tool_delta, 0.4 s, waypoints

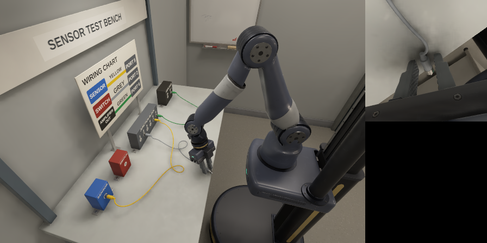R 96 689 503, 25 94 -24, 70 -1 71, 26. Base. Camera 1583, -1 64 77, 100 2 0

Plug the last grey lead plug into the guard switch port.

R501500502500500500474
